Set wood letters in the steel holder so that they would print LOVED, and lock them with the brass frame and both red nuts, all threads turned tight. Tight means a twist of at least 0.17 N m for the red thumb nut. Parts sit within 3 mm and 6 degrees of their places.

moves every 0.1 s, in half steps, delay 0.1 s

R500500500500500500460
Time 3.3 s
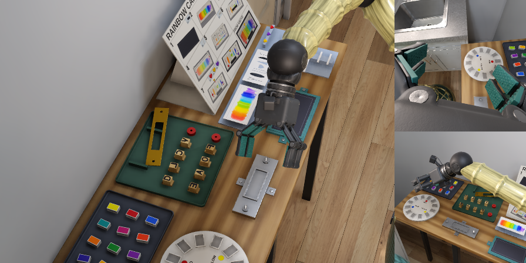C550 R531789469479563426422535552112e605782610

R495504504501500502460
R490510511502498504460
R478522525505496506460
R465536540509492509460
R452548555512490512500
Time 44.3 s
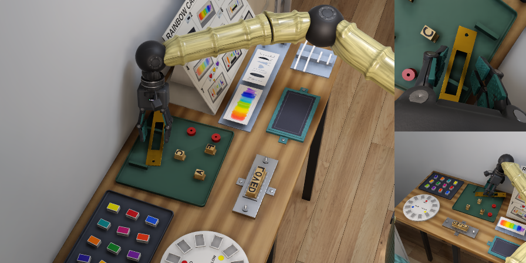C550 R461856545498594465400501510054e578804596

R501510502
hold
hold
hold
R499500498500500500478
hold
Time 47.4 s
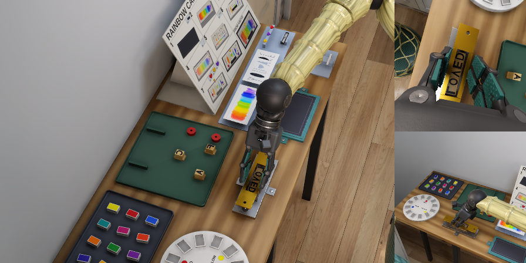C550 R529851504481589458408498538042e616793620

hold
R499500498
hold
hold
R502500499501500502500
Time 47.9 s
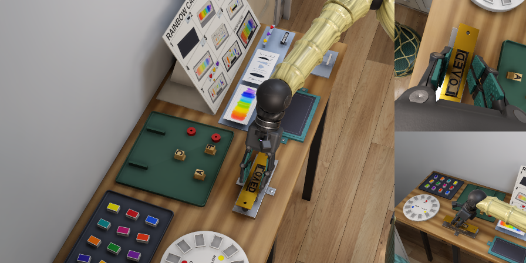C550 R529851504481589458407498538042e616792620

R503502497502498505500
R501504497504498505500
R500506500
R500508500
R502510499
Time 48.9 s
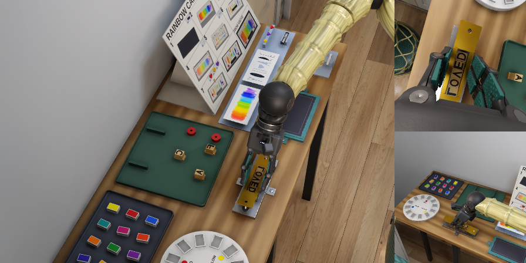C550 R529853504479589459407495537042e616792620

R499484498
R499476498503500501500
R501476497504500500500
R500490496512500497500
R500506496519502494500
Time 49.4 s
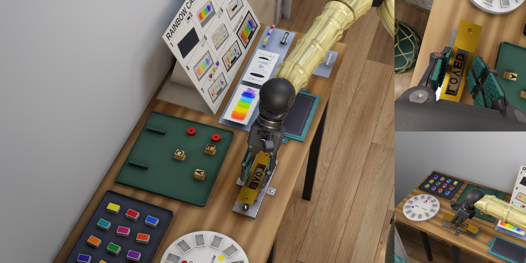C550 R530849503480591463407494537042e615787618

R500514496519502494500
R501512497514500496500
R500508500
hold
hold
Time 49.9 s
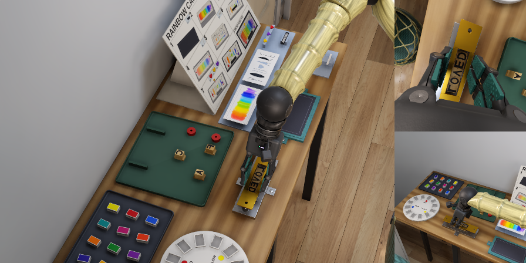C550 R529852503483595473407494537042e610783614

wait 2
R502504499501500502500
R502508499
R501510497501500502500
R499510498
R500508500
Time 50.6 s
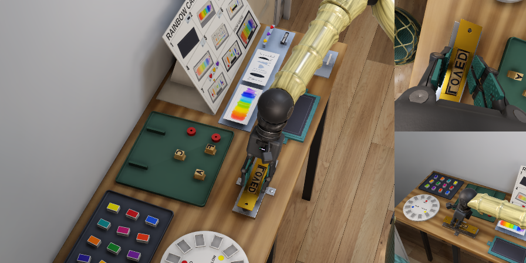C550 R530853503481594473407492537042e610783614

hold
hold
hold
R499498498
R499490498
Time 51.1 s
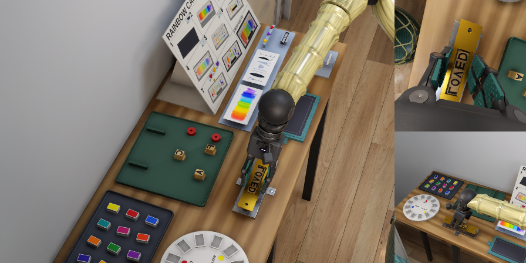C550 R530853503481595473407492537042e610783614

R498488501501500497500
R498492501
R497496499501500497500
hold
hold
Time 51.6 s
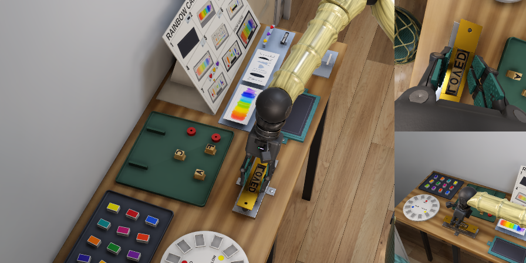C550 R529852503483595474407494537042e609782613

hold
R500504500499500498500
R498510501497502497500
R498512501
R501510502
R502506499
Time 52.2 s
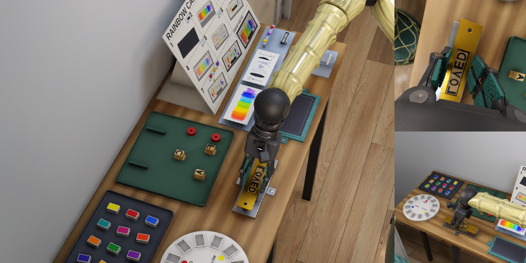C550 R529854503484595472407495537042e609784614

hold
R500500500
hold
hold
R499502498502500499500
R501508497504500498500
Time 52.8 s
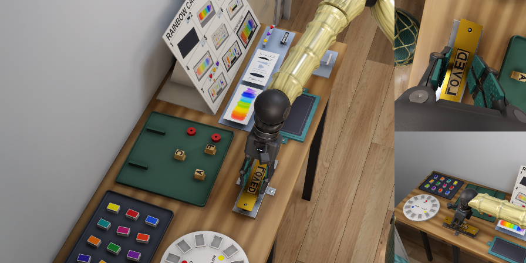C550 R529855503484595472407495537042e609784614

R501510497503500497500
R501510497503500497500
hold
hold
hold
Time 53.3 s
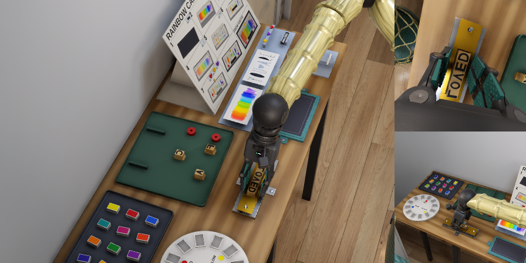C550 R529857503486596474407496537042e607784613

R500500500500500500515
hold
hold
hold
R499498498
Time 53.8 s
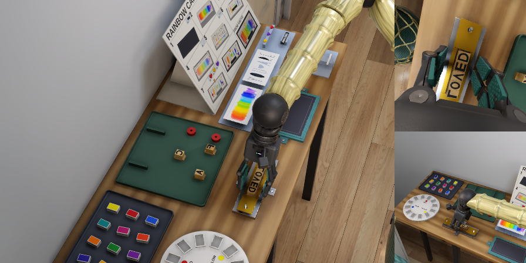C550 R529857503486596474407496537057e607784613

R499484498
R499470503e504494500
R493462514504500498500
R483464530505500498480
R468476554508498494500
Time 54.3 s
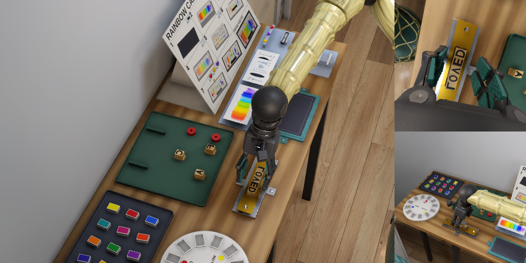C550 R526849507487597477407497537043e609781613

R456492577514498492500
R449502587516498493500
R449502587516498493500
R450506589516498493500
R450510589516498493500e486506493
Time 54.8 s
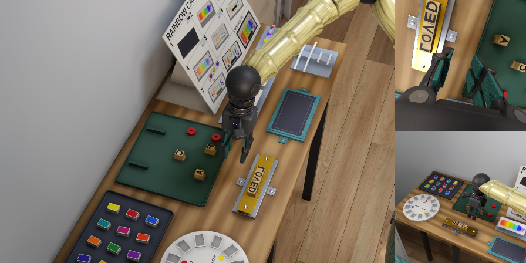C550 R515849529495599489406499535037e608781612

R451518586516498493500
R454522578515498495500
R465518558512500497500
R479514536506500499500
R490508516
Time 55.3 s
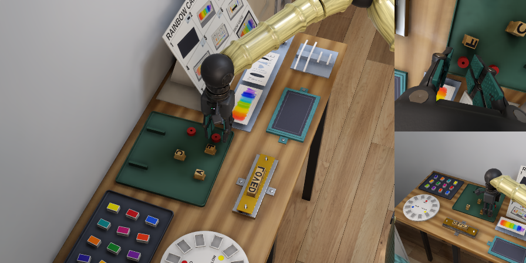C550 R504854547500600499406500534037e605783611

R496502506503500501500
hold
hold
R499516498
R499528498
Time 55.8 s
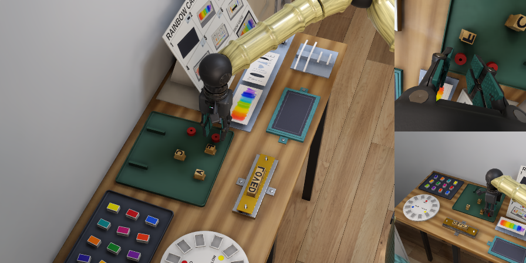C550 R504856548500600500406500534037e605783611

R499534498
R500528500
R500516500
hold
hold
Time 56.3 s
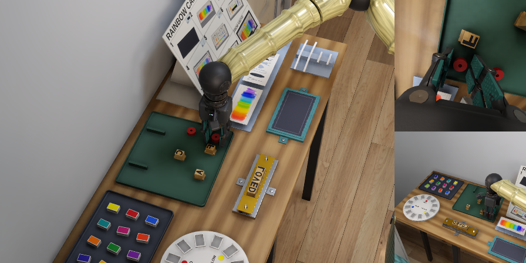C550 R504861548500600500406500534037e604786611

R499498498500500500476
hold
R500500500
hold
hold
hold
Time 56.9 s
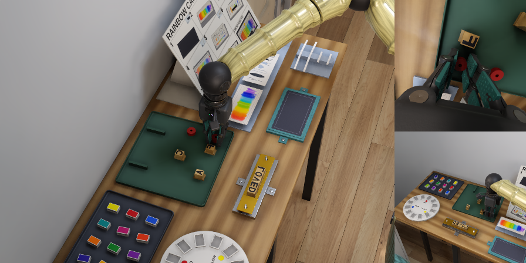C550 R504861548500600500406500534020e604786611

R500484500500500500490
R501466497500498500500
R508456494502486499500
R517458490502472499500
R530474480500450500500
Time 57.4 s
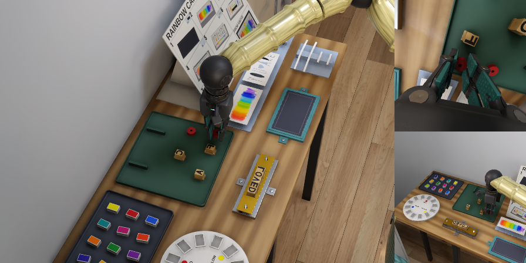C550 R505853546500600501403499524020e605782611

R544488471500430500500e518512516
R550496471499422498500
R549498471499422498500
R548498470499422498500
R550496469501420497500
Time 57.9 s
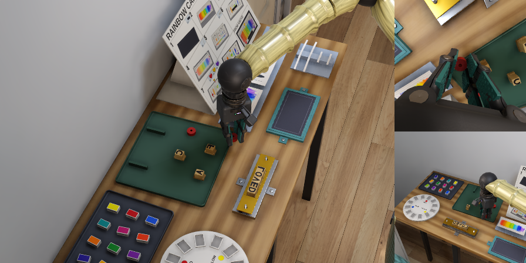C550 R518851538499600500411499454020e610785615

R550496469501420497500
R549496467499420498500
R550496469500420500500e509518511
R549496471500420500500
R546498470499424498500
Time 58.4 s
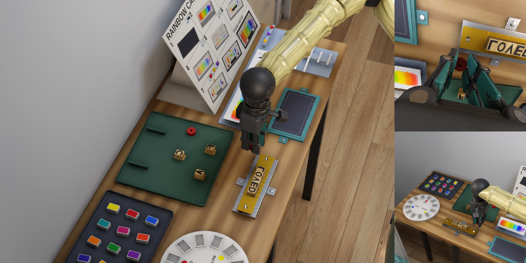C550 R533850529499600501474500403020e613788617

R540500473499432498500
R527512481501454497500
R514522492500478500500
hold
R500506500
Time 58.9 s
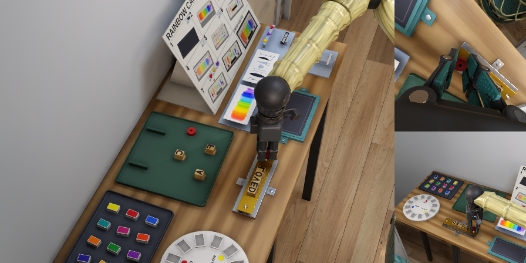C550 R538853526499600500503500400020e614791619

hold
R499500498
hold
hold
R500502500499490498500
R501504502499478498500
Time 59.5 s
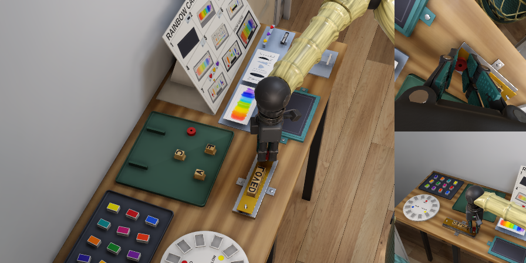C550 R538854526500600500508500400020e613791619

R501508502500462500500
R502508499500450500500e495522504
R501510497500448500500
R500510500500448500500
R500508500500458500500
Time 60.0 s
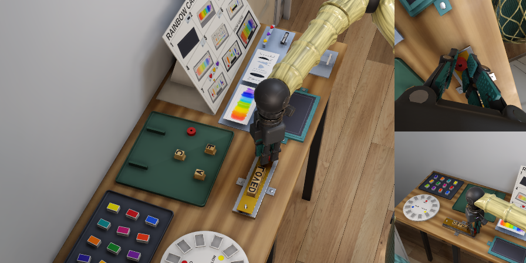C550 R538856526500600500547500412020e613796620

R500504500500478500500
R502502499502528499500
R502502499502578499500e501488497
R502502499500602500500
R502502499500604500500
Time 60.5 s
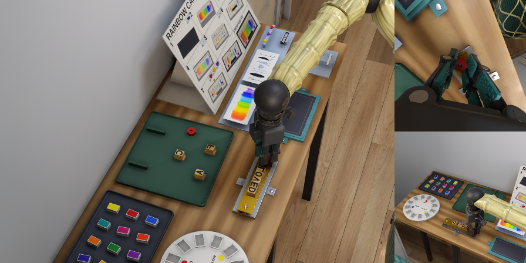C550 R538856526500600500512500401020e613794619

R502502499500606500500
R500502500500606500500e502478495
R500502500500606500500
R500502500500604500500
R500502500500604500500e503476492
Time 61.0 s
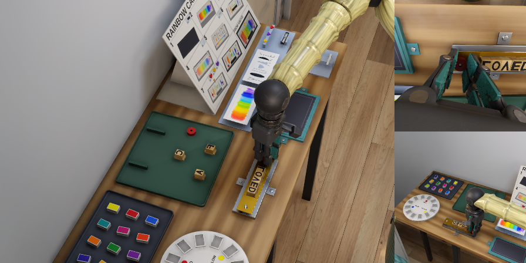C550 R538856526500600500418500442020e614786618

R500502500500604500500
R500502500500604500500
R502502499500604500500e505472491
R500502500500604500500
R500502500500604500500e502474490
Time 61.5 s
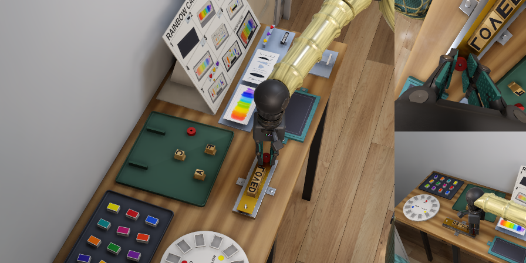C550 R538856526500600500407500536020e615779615

R500502500500604500500
R500502500500604500500
R500502500500604500500e505470487
R500502500502602499500
R500502500502604499500
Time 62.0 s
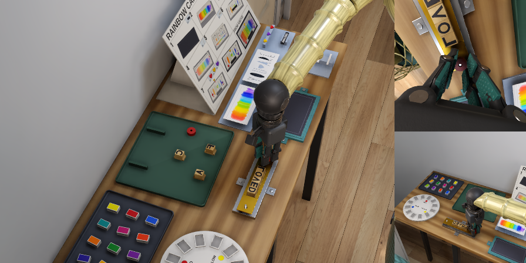C550 R538856526500600500468500595020e616771612

R500502500501604502500e504466485
R500502500501604502500
R500502500500606500500
R500502500502608499500e503462479
R500502500502608499500
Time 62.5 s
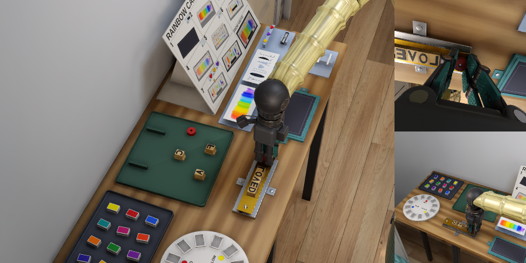C550 R538856526500600500562500578020e618761607

R500502500500608500500
R500502500500608500500
R500502500502608499500
R500500500502608499500e503452463
R500500500502608499500
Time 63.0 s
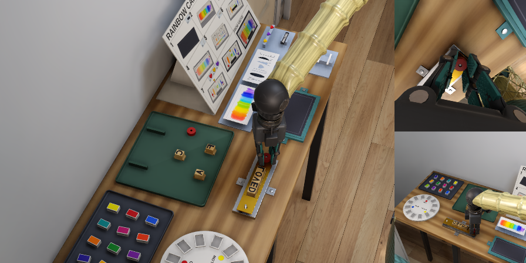C550 R538856526500600500599500488020e619748598

R501500502502584499500
R501500502502540499500
hold
hold
R500500500500454500510
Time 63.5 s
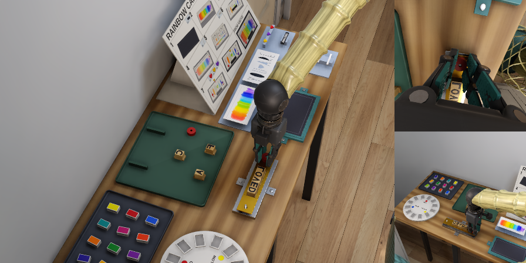C550 R538857526500600500589500455020e619743594

R500500500500408500508e496546539
R501500502502390499500
R500500500502392499500
R500500496500392500500e494550536
R499500498500392500500
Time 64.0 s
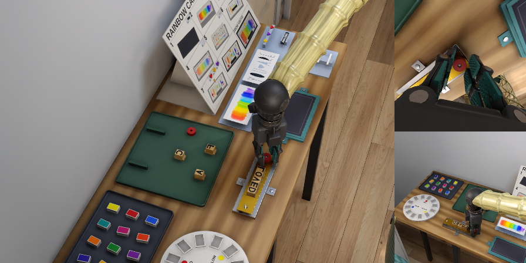C550 R538856526500600500585500552028e618755604

R501500502499392498500
R500500500499392498500
R499500498500392500500e496546524
R499500498500394500500
R500500500500396500500
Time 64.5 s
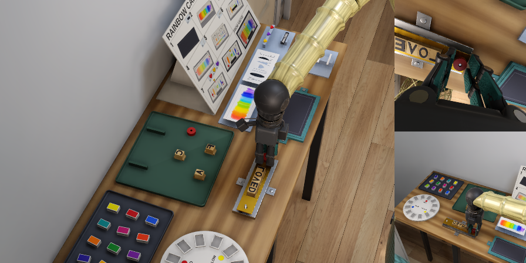C550 R538856526500600500501500600028e617767610

R499500498500396500500
R499500498500398500500e492540517
R500500500499398498500
R500500500499396498500
R502500499500396500500
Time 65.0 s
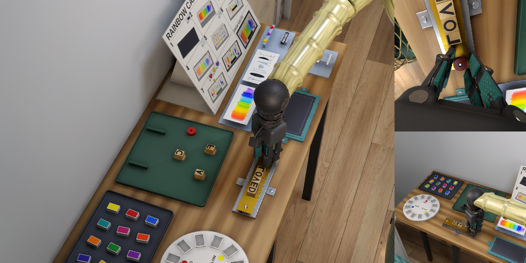C550 R538856526500600500424500565028e616776614

R501500497500398500500
R500500500500398500500e493534510
R500500500500396500500
R500500500500396500500
R499500498500398500500
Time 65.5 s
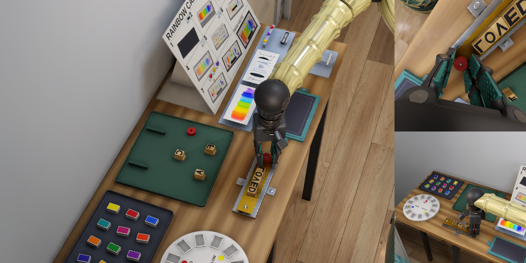C550 R538856526500600500404500474028e615784617

R499500498500396500500e494528505
R500500500502398499500
R500500500502396499500
R501500497499396498500e494528505
R499500498499398498500
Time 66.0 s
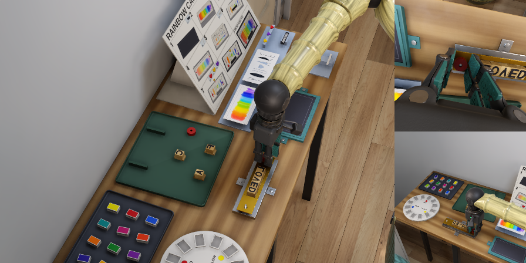C550 R538856526500600500478500403028e613791619

R500500500500402500484
R500498500500468500500
R500500500500550500500e502494499
R500500500500592500500
R500500500500604500500
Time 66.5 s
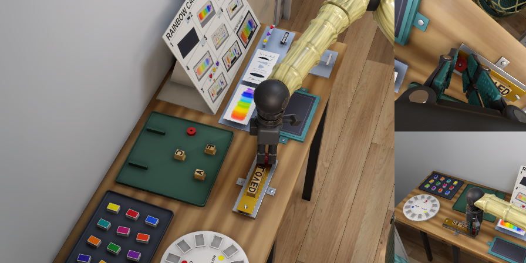C550 R538856526500600500472500404021e613791619

R500500500500606500500e504476494
R500500500500604500500
R500500500502604499500
R500500500502604499500e504474494
R500500500500604500500
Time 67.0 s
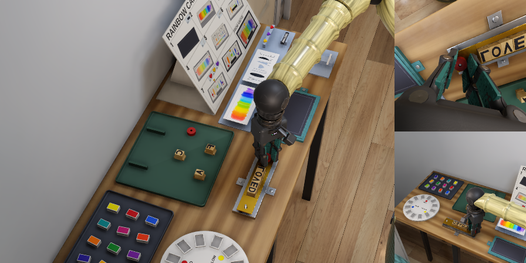C550 R538856526500600500404500471021e614784617

R500500500501602502500
R502500499503602501500e502472490
R500500500502602499500
R500500500500604500500
R500500500500604500500
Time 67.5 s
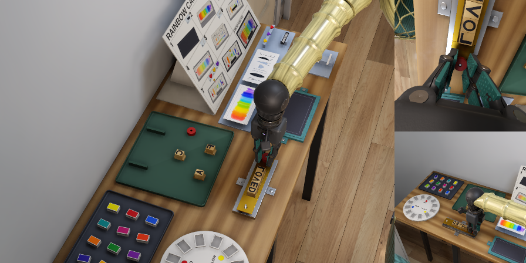C550 R538856526500600500422500563021e615776614

R500500500500604500500e506470489
R502500499501604502500
R502500499501602502500
R500498500500602500500e504466485
R500498500500604500500
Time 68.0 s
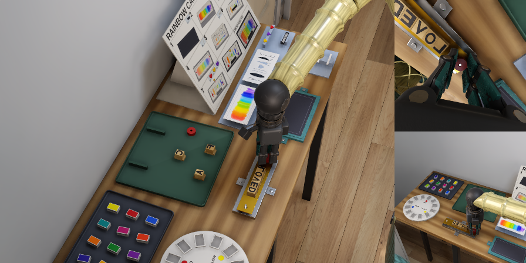C550 R538856526500600500518500598021e617767611

R500498500500606500500
R500498500502610499500e505460478
R500498500502608499500
R500498500500608500500
R500498500500608500500
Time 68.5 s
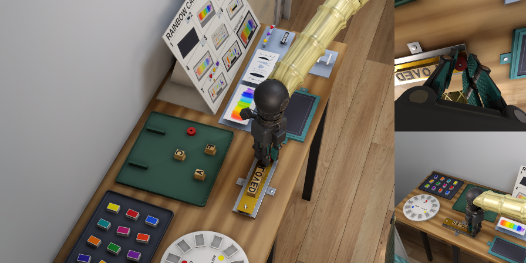C550 R538856526500600499593500536021e618756604

R500498500502608499500e503452468
R500498500502608499500
R500498500502608499500
R500498500503580501500
R501498502503536501500e503484488
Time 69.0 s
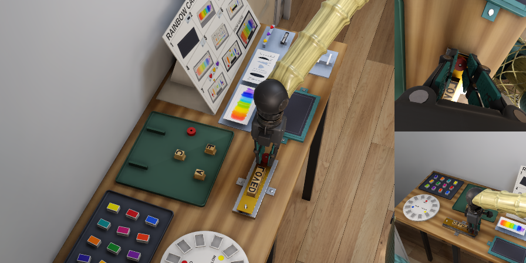C550 R538857526500600500588500453021e619744595

hold
R501498502500500500500
R500498500500498500510
R500498500500470500508
R500498500500428500500
